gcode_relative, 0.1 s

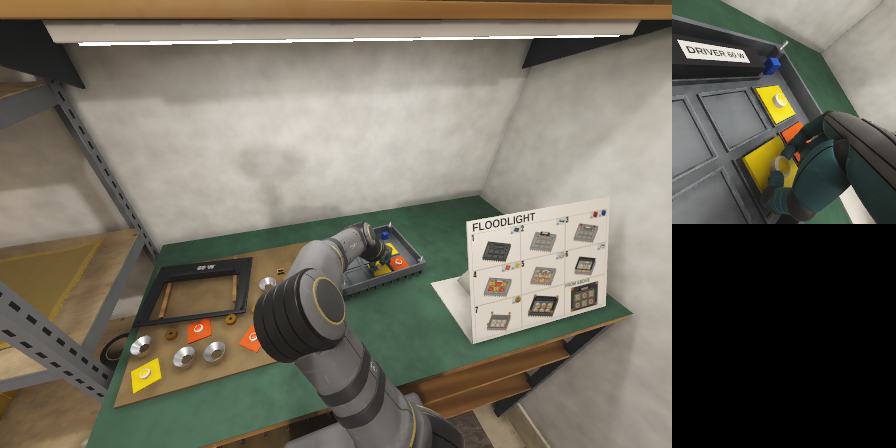R 480 -155 40, -3 -3 -100, 38 -93 2, 8, tips 14 24 91, 15 52 92, 5 37 53. Base. Camera 22 132 619, 75 -25 -62, -31 -95 0

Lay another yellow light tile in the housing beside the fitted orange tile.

G91 G1 X0.1 Y0.2 Z-1.7 A0.0 B0.0 C0.0 S0.0
